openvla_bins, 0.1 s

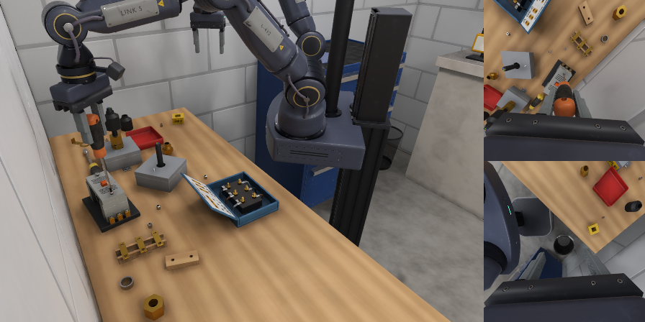R -113 -390 1149, 0 85 53, -99 -8 13, 76. L -318 -59 709, 0 84 54, -36 50 -79, 33. Base. Camera 1425, 0 -85 -53

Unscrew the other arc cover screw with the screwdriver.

128 128 128 128 128 128 175 128 128 128 128 92 106 0 128 128 128
